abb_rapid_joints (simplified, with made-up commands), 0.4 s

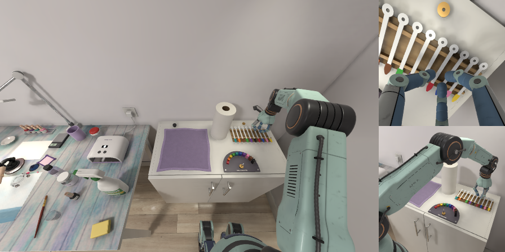R joints 18 51 62 3 59 67, 594 -205 60, 0 -1 -100, 6 -100 1, 17, tips 0 -21 146, 12 7 145, -12 7 145. Torso joints 253. Base. Camera 51 215 697, 65 4 -76, 6 -100 0
MoveAbsJ [18.3,50.6,61.7,2.9,59.1,67.0], v10, fine, tool0;
g_MoveTo 16.8;
Set_thumb [0.0,-20.6,145.7];
Set_index [12.2,7.3,145.4];
Set_middle [-12.4,7.2,145.4];
Set_torso [252.6];
Set_base [0.0,0.0,0.0];

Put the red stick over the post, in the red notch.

MoveAbsJ [18.2,50.6,62.0,2.8,58.5,66.7], v10, fine, tool0;
g_MoveTo 14.0;
Set_thumb [0.0,-16.9,145.9];
Set_index [11.2,7.0,145.6];
Set_middle [-11.0,6.9,145.6];
Set_base [0.0,-0.2,0.0];
